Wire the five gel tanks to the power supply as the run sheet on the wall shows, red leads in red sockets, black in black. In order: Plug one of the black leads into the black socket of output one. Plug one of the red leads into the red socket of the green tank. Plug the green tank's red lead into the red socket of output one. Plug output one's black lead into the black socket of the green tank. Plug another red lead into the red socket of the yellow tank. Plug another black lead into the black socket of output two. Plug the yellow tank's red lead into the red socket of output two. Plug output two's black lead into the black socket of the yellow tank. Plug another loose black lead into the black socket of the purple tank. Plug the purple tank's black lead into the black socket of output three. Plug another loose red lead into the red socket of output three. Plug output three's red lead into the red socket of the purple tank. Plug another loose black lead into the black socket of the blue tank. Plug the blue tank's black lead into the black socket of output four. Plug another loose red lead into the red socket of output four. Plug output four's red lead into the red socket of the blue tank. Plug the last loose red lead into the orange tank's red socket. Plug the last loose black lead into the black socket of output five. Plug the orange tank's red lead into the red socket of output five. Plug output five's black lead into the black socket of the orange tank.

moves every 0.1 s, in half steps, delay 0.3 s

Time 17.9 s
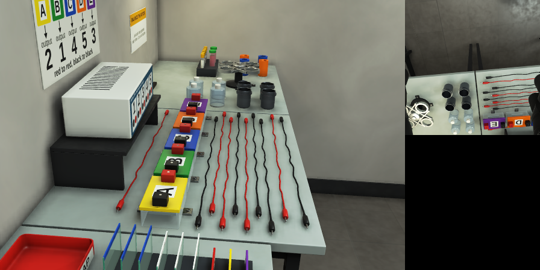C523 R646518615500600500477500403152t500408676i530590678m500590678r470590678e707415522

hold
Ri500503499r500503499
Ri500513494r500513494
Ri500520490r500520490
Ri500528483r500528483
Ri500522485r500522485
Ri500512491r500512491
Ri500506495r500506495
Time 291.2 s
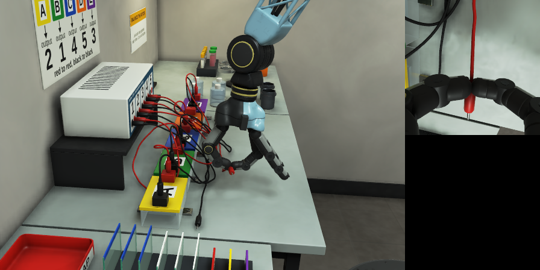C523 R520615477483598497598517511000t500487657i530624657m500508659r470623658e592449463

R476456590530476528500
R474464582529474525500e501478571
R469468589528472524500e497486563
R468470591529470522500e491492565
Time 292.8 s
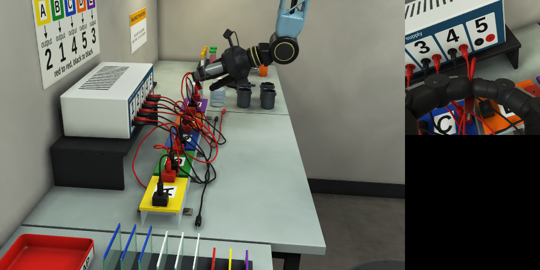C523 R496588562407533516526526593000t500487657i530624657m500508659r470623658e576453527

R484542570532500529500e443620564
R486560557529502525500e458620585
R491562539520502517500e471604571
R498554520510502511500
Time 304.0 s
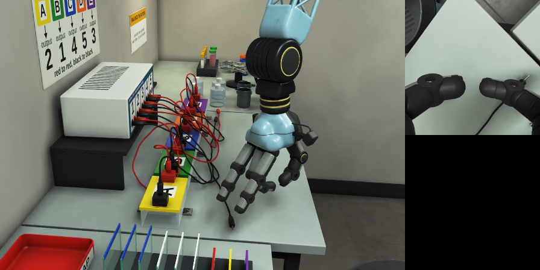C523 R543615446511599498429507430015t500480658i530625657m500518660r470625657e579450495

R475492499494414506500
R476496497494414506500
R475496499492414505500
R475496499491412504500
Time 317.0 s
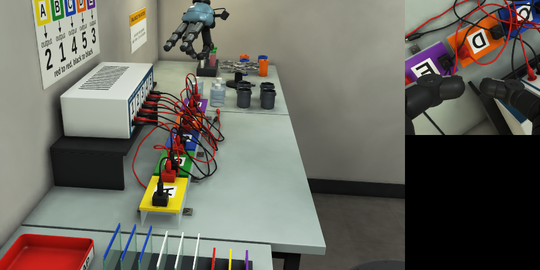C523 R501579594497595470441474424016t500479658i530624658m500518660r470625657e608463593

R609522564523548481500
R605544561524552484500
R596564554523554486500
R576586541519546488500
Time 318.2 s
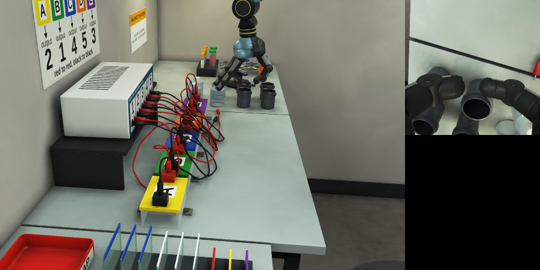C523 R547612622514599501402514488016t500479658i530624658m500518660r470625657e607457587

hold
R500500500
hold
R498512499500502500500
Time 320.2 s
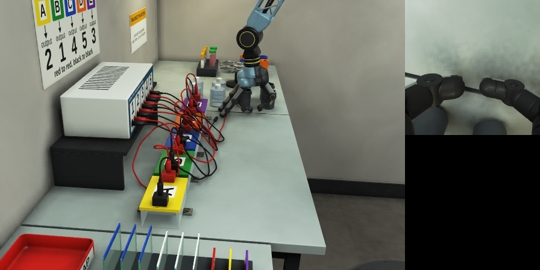C523 R553635619514599501401514495016t500479658i530624658m500518660r470625657e599469591

R544498485
R544500485
R544500485
R544500485
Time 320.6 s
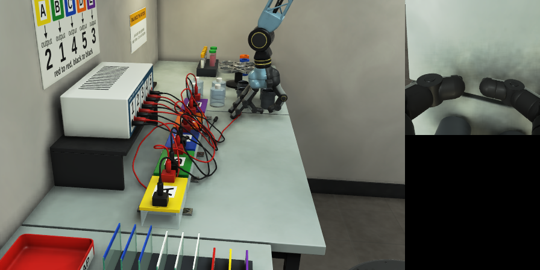C523 R563635616514599501401514495016t500479658i530624658m500518660r470625657e602465590

R543498484
R528490489
R508480498
R492468502502502501500e519478493
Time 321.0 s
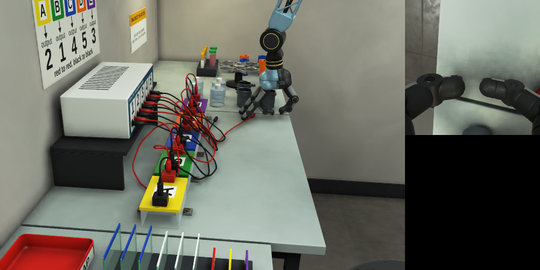C523 R572635613514599501401514495016t500479658i530624658m500518660r470625657e604461589

R480460502504504505500
R454458503506506513500
R425462504509510520500
R417474506511512521500
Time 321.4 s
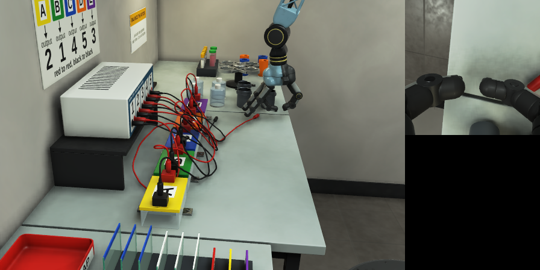C523 R573630612513599501401513496016t500479658i530624658m500518660r470625657e607457587

R422488505509510520500
R441502502506508518500
R461512502506506513500
R480510502
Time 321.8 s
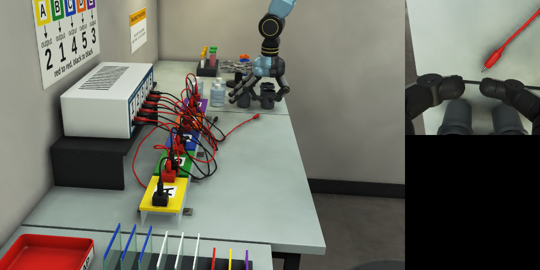C523 R556623613498600508400498505016t500479658i530624658m500518660r470625657e606452580

R494504499502500504500
R500500500501500503500
hold
hold
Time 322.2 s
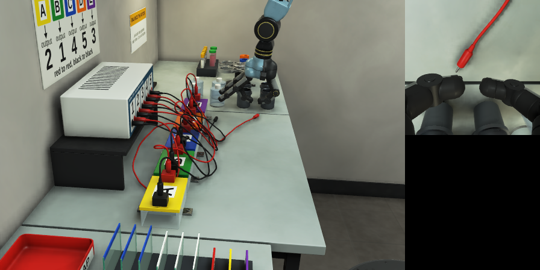C523 R550625613493599511401492507016t500479658i530624658m500518660r470625657e603454579

R499504497500510500500
R500510493498522499500
R498522485498538499500
R498532480500550500500
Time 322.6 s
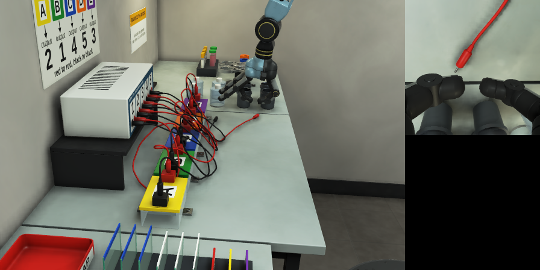C523 R550625613492599511401491508016t500479658i530624658m500518660r470625657e603454579

R498540480500550500500
R498546485500542500500
R498542492502528501500
R500536496503512499500
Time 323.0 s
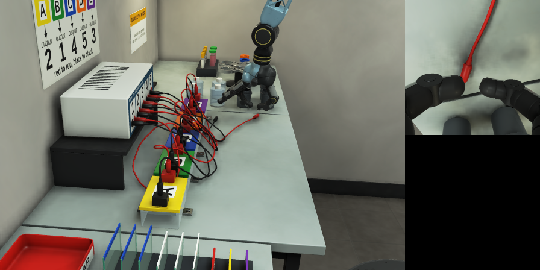C523 R550632610497599512410492542016t500479658i530624658m500518660r470625657e592458572

R501520498
R501508498500500500500
hold
hold
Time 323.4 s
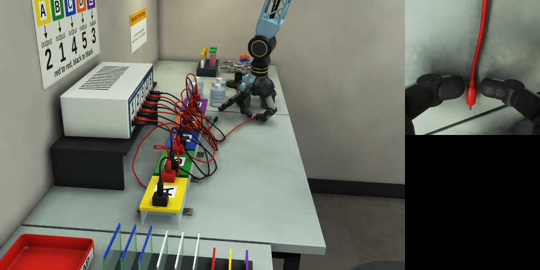C523 R550639609499599514416492553015t500480657i530624658m500518660r470625657e585463570

R498502499m500499500
R497502498t500503501m500495500
R498502499
R501504503t500504501m500495500
Rt500503501m500495500
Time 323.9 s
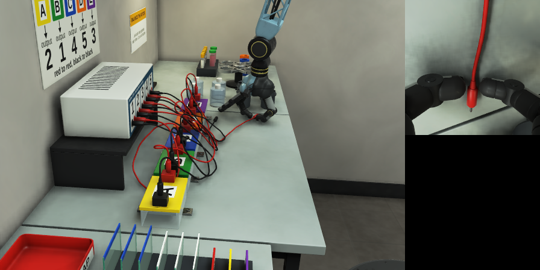C523 R550639608499599513416492554014t500480657i530624658m500518660r470625657e585464570

Rt500503501m500495500
Rt500498501m500499500
Rt500504497i500499501m500489493r500497502
Rt500511493i500495504m500479485r500494505
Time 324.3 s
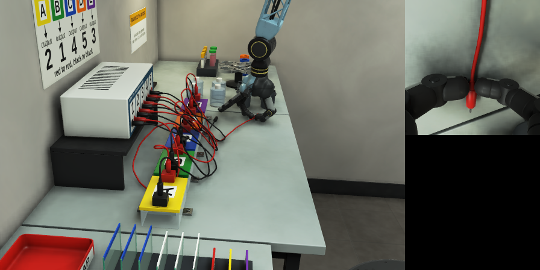C523 R550639609499599513416492554004t500485657i530624658m500511660r470625657e585464570

Rt500517489i500491507m500473479r500493506
Rt500517490i500504496m500474481r500504496
Rm500475482
hold
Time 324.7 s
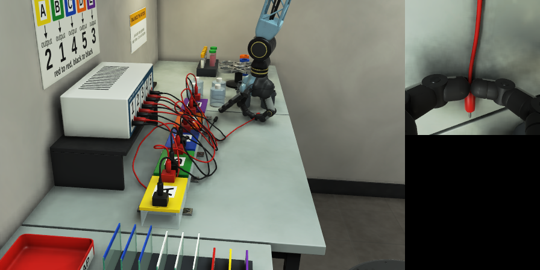C523 R550639609499599513416492554000t500485656i530621661m500507658r470621660e585464570

hold
hold
hold
hold
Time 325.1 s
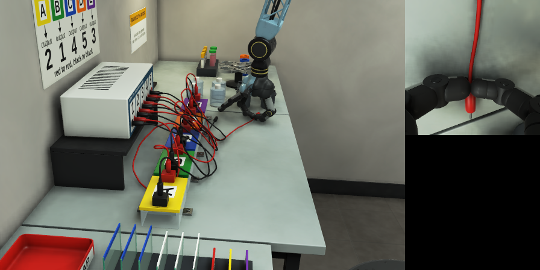C523 R550639609499599513416491554000t500486656i530626656m500507658r470625656e585464570

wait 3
R495478497498496499500
R491452492497492501500
R481420486496484500500
R472400481494474499500
R453390477493458500500
R439392473490446501500
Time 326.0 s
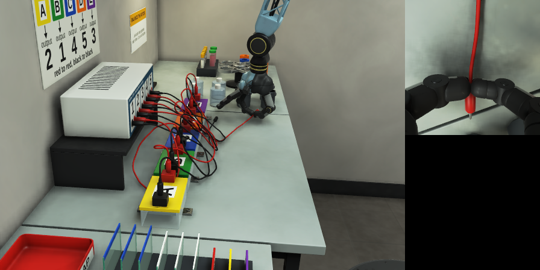C523 R549635608498599512415492551000t500486656i530626655m500508658r470626655e588460570

R427402470488434500500
R419414467486426501500
R417432466483424501500
R419446467481426505500
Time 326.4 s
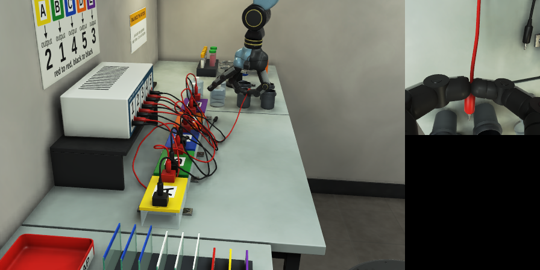C523 R540613603495600507403494525000t500486656i530626655m500507658r470626655e602448570

R422460467475428506500
R424468468470432510500e508572587
R424478471467436515500e503588591
R425486473466438521500
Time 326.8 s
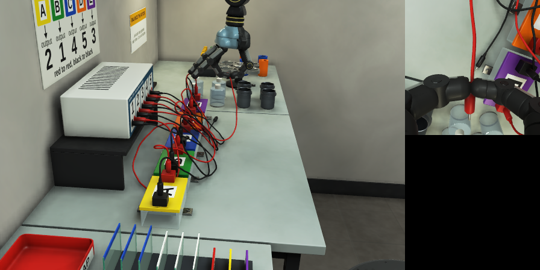C523 R522597595494600493405492471000t500486656i530626655m500507658r470626655e609450580

R424494471468440525500
R424502471471444529500
R424510468471446532500e464602537
R418526462472448535500e442592507
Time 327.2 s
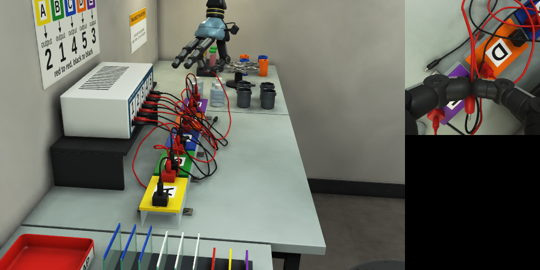C523 R506591588494595468431473433000t500486656i530626655m500507658r470626655e609467597

R418540455476452537500e429586490
R433554457484464530500e441580490
R452558467490478520500
R471550475496488511500
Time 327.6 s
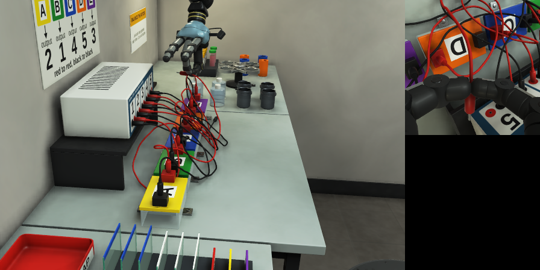C523 R489593580492584447471447420000t500486656i530626655m500507658r470626655e600488604

R483538482499496506500
R492518490
R499506497499500502500
hold
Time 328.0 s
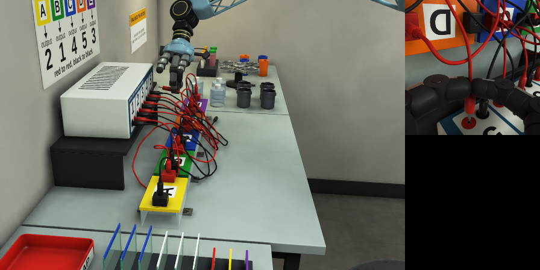C523 R478604572491578438497437422000t500486656i530626655m500507658r470626655e590503602

R502500501
hold
hold
R497498501
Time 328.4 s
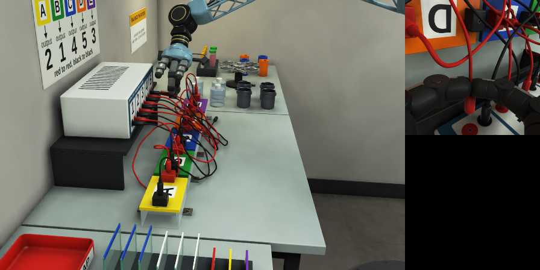C523 R477607571490577437498437423000t500486656i530626655m500507658r470626655e589506602

R493496503
R492494505
R492492505
R492492505
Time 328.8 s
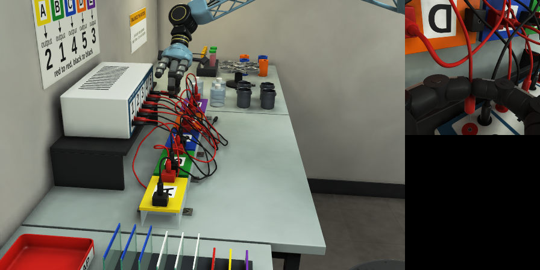C523 R477607571490577437498437423000t500486656i530626655m500507658r470626655e589506602

R491496499
R490502497
R490504497
R492502498
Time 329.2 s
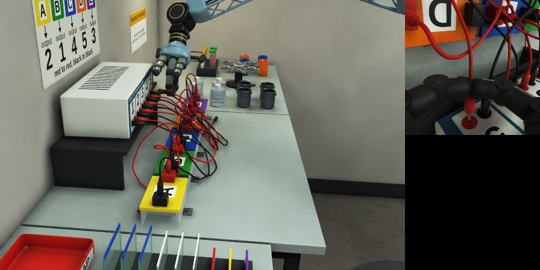C523 R475605572490577437498437423000t500486656i530626655m500507658r470626655e588506601

R492502498
R492502498
R495498501
R497492505
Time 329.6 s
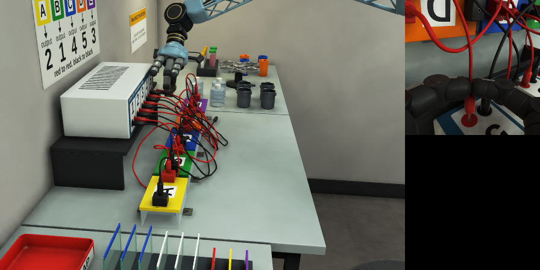C523 R473606572490577437498437423000t500486656i530626655m500507658r470626655e586508600

R499490506
R499488506
R498486508
R498486508
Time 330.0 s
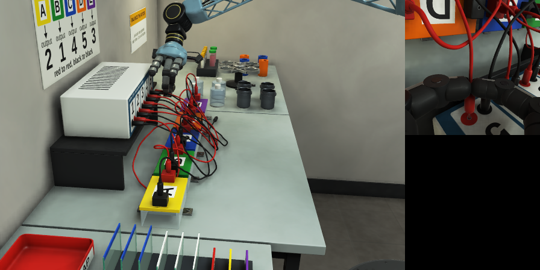C523 R472605572490577437498437423000t500486656i530626655m500507658r470626655e586508600

R496488507
R493490508
R490492505
R485494505
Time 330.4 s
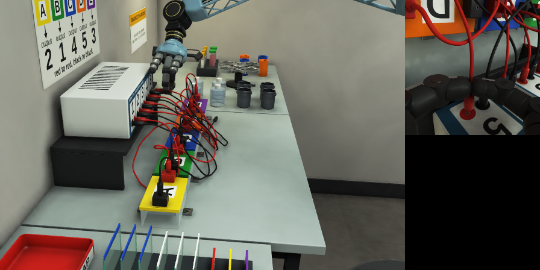C523 R472603573491577437498437423000t500486657i530626655m500507659r470626655e585507599

R484496504
R484494504
R482494503
hold
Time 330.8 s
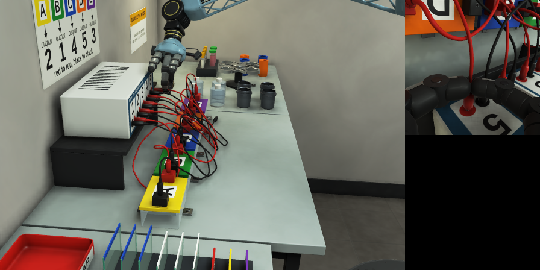C523 R471603573491577437498437423000t500486657i530626655m500507659r470626655e584509598

hold
R486494503
R485494502
R482494503
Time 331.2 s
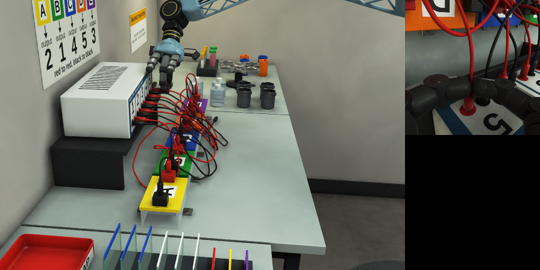C523 R470603573491577437498437423000t500486657i530626655m500507659r470626655e583509598

hold
R485494502
R485494502
R486494501
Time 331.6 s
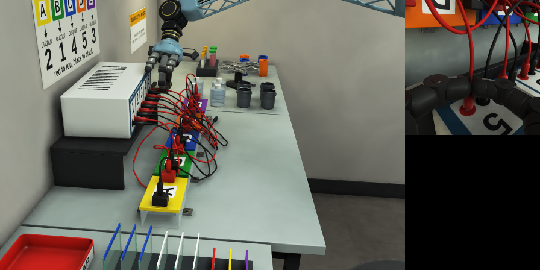C523 R469603573491577437498437423000t500486657i530626655m500507659r470626655e583510597

hold
hold
R486494501
R483492501
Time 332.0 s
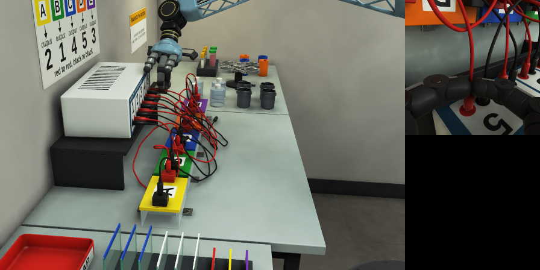C523 R468604573491577437498437423000t500486657i530626655m500507659r470626655e582511597

R481492500
R484494500
R484492500
R482494499
hold
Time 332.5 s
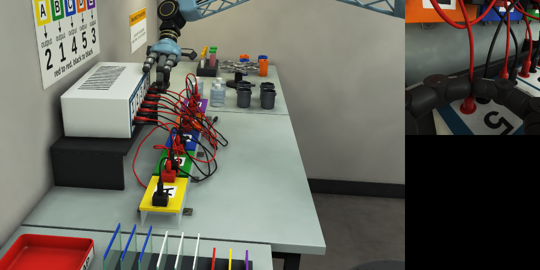C523 R468604574491577437498437423000t500486657i530626655m500507659r470626655e581511596

hold
R486494501t500498501i500499501m500507501r500499502
R490496501t500494502m500512501
R493496500t500492502m500515501
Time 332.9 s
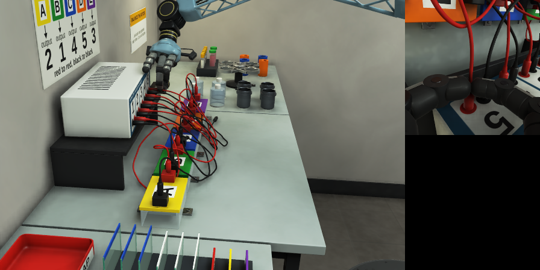C523 R467604574491577437498437423000t500486657i530626655m500507659r470626655e581512596

R497498498t500492501i500499501m500510501
R498500499t500493501m500502500
R500502500t500494501
R502500501t500499500m500498500
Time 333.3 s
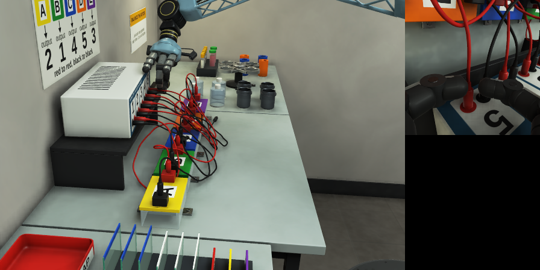C523 R467603574490577437498437423014t500482658i530625656m500519660r470625657e581511597

R502496504t500502500
R502490508t500503500m500499500
R504484509
R512472514502502497500
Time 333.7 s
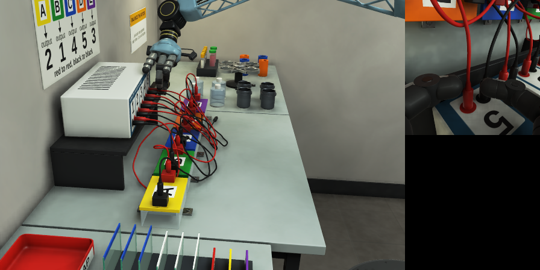C523 R467603574490577437498437423019t500477658i530625657m500519660r470625657e582511597

R526460518504508493500
R547442526508516486500e542430519
R565428532513524478500e557404514
R583430534521536469500e567392510
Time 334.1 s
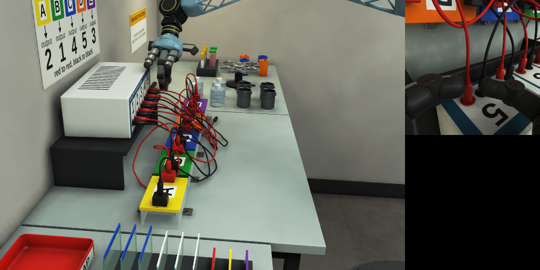C523 R469599577490578438496438422016t500479658i530625657m500518660r470625657e583508597

R593442528527544463500e573396507
R595456525527548463500e566402495
R593468521523548465500
R593478516521550469500
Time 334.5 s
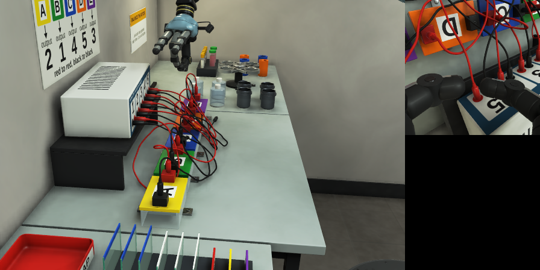C523 R487584584494588453462455419016t500479658i530625657m500518660r470625657e599483601

R597484517519554469500
R602492517516558470500
R602506517517560473500
R603522515520562475500
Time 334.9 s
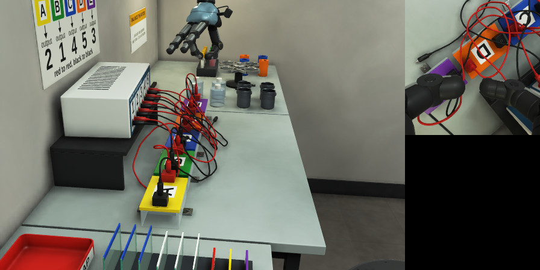C523 R505579588500595468429477433016t500479658i530625657m500518660r470625657e608467596

R599546513526562476500
R590570510531560479500
R570592507531550484500
R547604503526536488500
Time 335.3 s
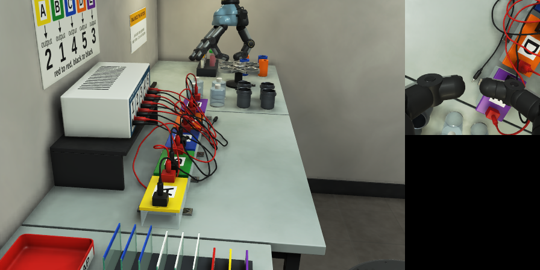C523 R528582592506598480404500472016t500479658i530625657m500518660r470625657e616450585

R524600503516520493500
R511586502509510496500
R504564500
R499544497503502499500
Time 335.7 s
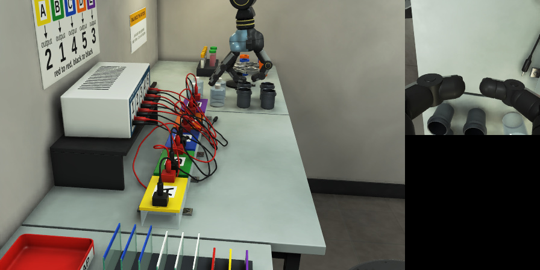C523 R542605594513599497401514508016t500479658i530625657m500518660r470625657e606448575

R498522499
hold
hold
hold
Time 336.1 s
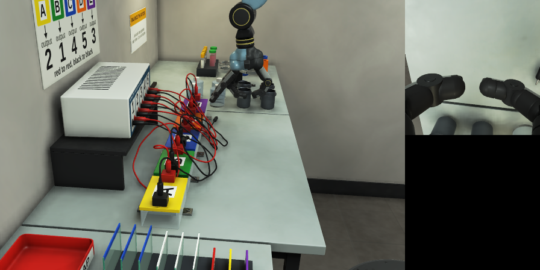C523 R543615594514599498402514511016t500479658i530625657m500518660r470625657e600453576

R498514496
R495530492
R495550490500498500500
R496564488
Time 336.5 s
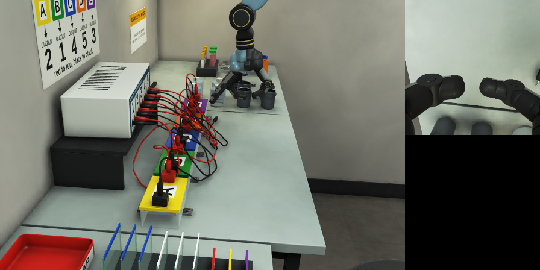C523 R543615594514599499402514511016t500479658i530625657m500518660r470625657e600454576

R496564491
R498554496
R498540499
R501528498
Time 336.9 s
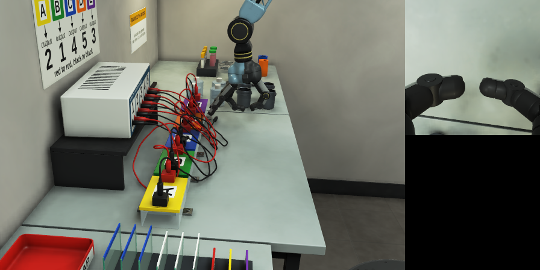C523 R542627592515599498402515510016t500479658i530625657m500518660r470625657e594460577

R507516497
R514504497
R529500494
R541500490
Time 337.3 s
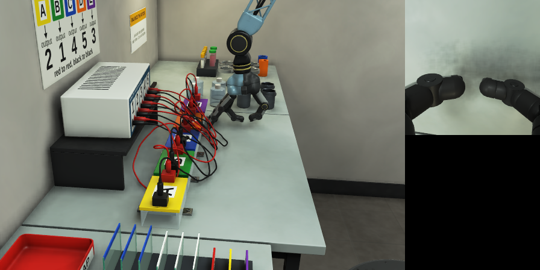C523 R541635591514599499402514510016t500479658i530625657m500518660r470625657e589466578

R548500487i500499501
R548500487
R546500486
R547500484
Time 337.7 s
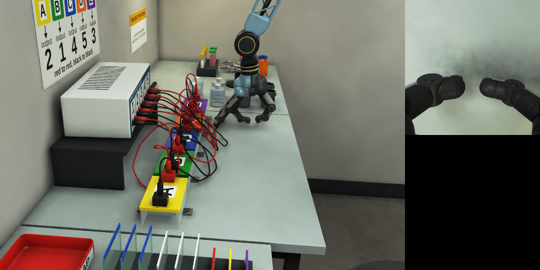C523 R550635589514599499401514510016t500479658i530625656m500518660r470625657e591463577

R546500481i500498501
R546500481
R545502480i500499501
R546502479
